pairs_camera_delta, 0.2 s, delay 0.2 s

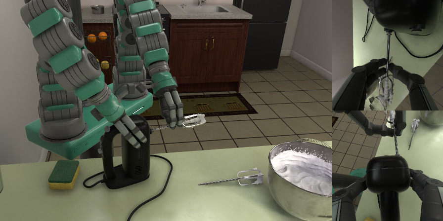R -92 61 862, 46 64 61, 44 43 -79, 72, tips 0 -44 145, 12 44 147, -12 45 146. L 21 35 889, 26 96 -14, -36 23 90, 0, tips 0 9 146, 12 -9 147, -12 -9 146. Camera 612, 3 -88 -47

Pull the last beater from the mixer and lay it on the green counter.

R: position x=-1 y=+0 z=+0 rotation rx=+0.0 ry=+0.0 rz=+0.0 grip=-15 thumb thumb_x=+0 thumb_y=+30 thumb_z=-6 index index_x=+0 index_y=-23 index_z=-3 middle middle_x=+0 middle_y=-24 middle_z=-3 | L: position x=+6 y=-2 z=+2 rotation rx=+0.0 ry=+0.0 rz=-0.1 grip=-1 thumb thumb_x=+0 thumb_y=-18 thumb_z=-9 index index_x=+0 index_y=+14 index_z=-6 middle middle_x=+0 middle_y=+13 middle_z=-6
